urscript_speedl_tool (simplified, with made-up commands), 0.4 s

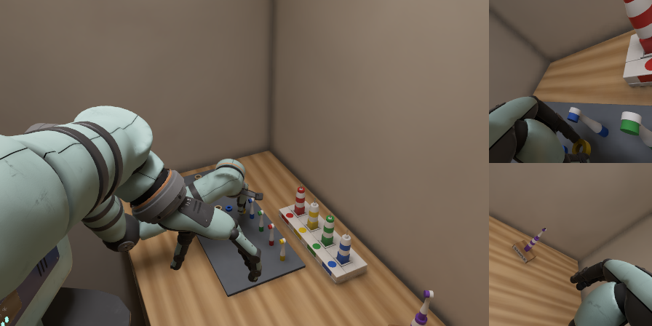R -45 381 350, 0 100 0, 99 0 -10, 81, tips 13 -10 103, 18 89 104, 3 90 105. L -19 730 890, 0 100 0, -17 0 -99, 7, tips 13 -24 104, 14 -51 106, 5 -37 55. Base. Camera 1586, -1 54 84, 100 2 0

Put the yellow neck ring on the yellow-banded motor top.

right: speedl(in_tool([0.000, 0.000, 0.000, 0.00, 0.00, 0.00]), a=5)
right: rq_move(0)
right: set_thumb([0.000, 0.000, 0.000])
right: set_index([0.000, 0.000, 0.000])
right: set_middle([0.000, 0.000, 0.000])
left: speedl(in_tool([0.019, 0.001, -0.165, 0.00, 0.00, 0.67]), a=5)
left: rq_move(255)
left: set_thumb([0.000, 0.000, 0.000])
left: set_index([0.000, 0.000, 0.000])
left: set_middle([0.000, 0.000, -0.004])
set_base([0.000, 0.000, 0.000])
